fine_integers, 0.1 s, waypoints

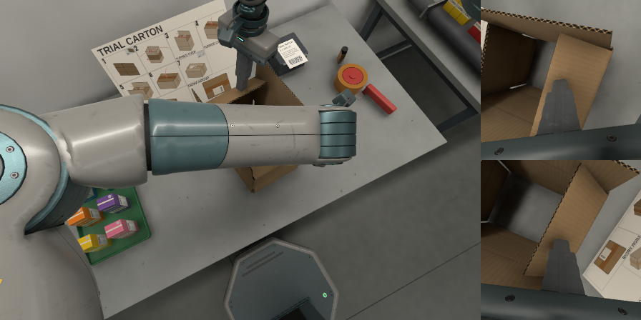R 688 -175 269, -5 16 -99, 93 37 1, 0. L 509 -184 265, 38 -6 -92, -83 -47 -31, 0. Base. Camera 349 -12 807, 28 -11 -95, -47 -88 -4
68825,-17485,26863,-16782,-24882,-1568,0,50940,-18387,26502,-25144,15346,-5453,0,0,0,0

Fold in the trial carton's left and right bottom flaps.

66456,-17823,23811,-17753,-24110,-1499,4000,52703,-17882,23258,-23285,18657,-5892,42,25,0,5
